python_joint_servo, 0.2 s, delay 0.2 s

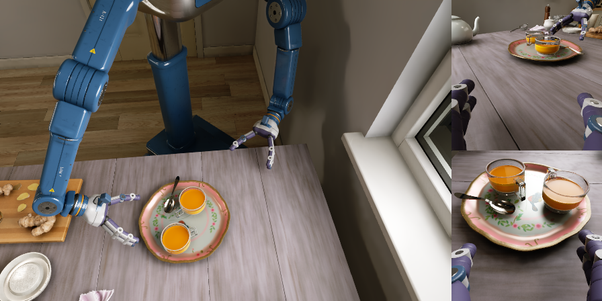R joints 60 59 48 -102 80 106, 340 -577 45, 55 53 -64, 73 -68 6, 126, tips 0 -75 146, 12 74 147, -12 74 147. L joints 70 -19 59 111 -62 -86, 473 -161 45, 12 -95 -30, -99 -11 -7, 126, tips 0 75 145, 12 -74 147, -12 -74 147. Torso joints 845. Camera 801 -699 880, -39 47 -79, 77 63 0
right.servo_j([1.041, 1.030, 0.843, -1.776, 1.405, 1.849])
right.gripper.move(0.126)
right.move_thumb(0.000, -0.075, 0.146)
right.move_index(0.012, 0.074, 0.147)
right.move_middle(-0.012, 0.074, 0.147)
left.servo_j([1.226, -0.327, 1.035, 1.942, -1.088, -1.499])
left.gripper.move(0.126)
left.move_thumb(0.000, 0.075, 0.145)
left.move_index(0.012, -0.074, 0.147)
left.move_middle(-0.012, -0.074, 0.147)
torso.move(0.845)

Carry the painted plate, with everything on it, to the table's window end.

right.servo_j([1.023, 1.017, 0.830, -1.757, 1.408, 1.852])
left.servo_j([1.226, -0.326, 1.033, 1.941, -1.089, -1.498])
